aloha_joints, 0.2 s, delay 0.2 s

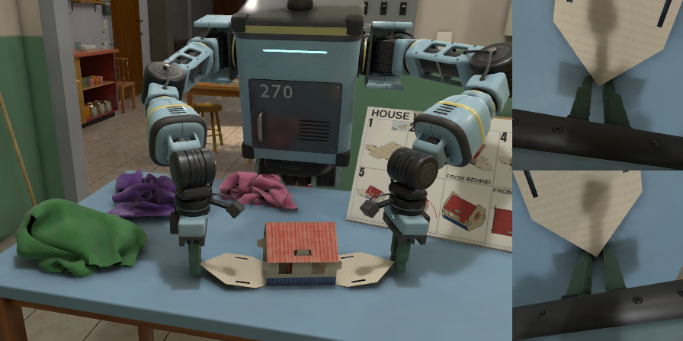R joints 98 10 -107 48 -85 69 -66, 609 -121 21, 0 0 -100, 97 26 0, 16. L joints 111 42 -125 91 -89 57 -26, 499 282 22, 0 0 -100, -96 -26 0, 16. Torso joints 467. Base. Camera 1328 152 490, -92 -19 -33, -21 98 2
[1.930, 0.728, -2.175, 1.587, -1.545, 0.988, -0.461, 0.15, 1.715, 0.168, -1.875, 0.841, -1.479, 1.204, -1.153, 0.14, 0.467, 0.000, 0.000, 0.000]

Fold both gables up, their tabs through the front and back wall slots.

[1.970, 0.768, -2.127, 1.635, -1.503, 1.001, -0.480, 0.15, 1.756, 0.205, -1.829, 0.912, -1.437, 1.230, -1.144, 0.14, 0.467, 0.000, 0.000, 0.000]
